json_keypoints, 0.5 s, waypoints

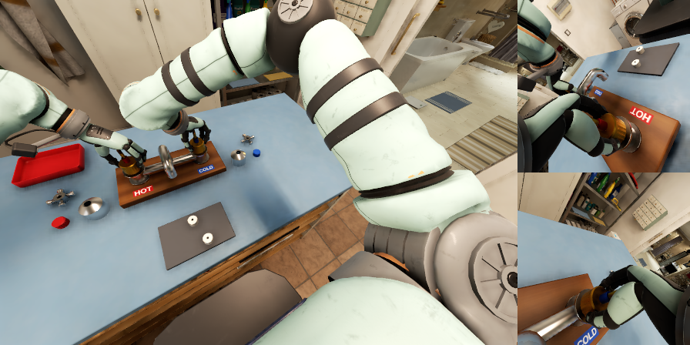R 559 -97 91, 0 0 -100, 46 -89 0, 35, tips 13 14 104, 20 61 105, 5 60 105. L 560 85 91, 0 1 -100, 30 95 1, 35, tips 11 -15 104, 20 -63 105, 5 -62 105. Base. Camera 150 -40 466, 49 -36 -79, -49 -87 8
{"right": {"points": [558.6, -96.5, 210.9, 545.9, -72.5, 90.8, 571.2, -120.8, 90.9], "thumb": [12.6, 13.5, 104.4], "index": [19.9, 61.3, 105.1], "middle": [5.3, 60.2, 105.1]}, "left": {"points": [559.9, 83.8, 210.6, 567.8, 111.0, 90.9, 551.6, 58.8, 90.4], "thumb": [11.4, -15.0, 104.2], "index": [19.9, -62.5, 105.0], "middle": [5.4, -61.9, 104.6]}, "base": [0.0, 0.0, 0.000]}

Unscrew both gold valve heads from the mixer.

{"right": {"points": [559.2, -95.3, 211.1, 538.5, -94.4, 91.2, 578.3, -96.4, 90.9], "thumb": [13.5, 27.9, 101.5], "index": [19.1, 53.8, 103.7], "middle": [5.3, 51.4, 102.9]}, "left": {"points": [560.0, 84.4, 210.8, 546.5, 100.4, 91.0, 573.3, 70.5, 90.7], "thumb": [14.9, -30.9, 101.2], "index": [19.0, -55.2, 103.8], "middle": [5.3, -55.3, 102.7]}, "base": [0.0, -0.7, 0.000]}
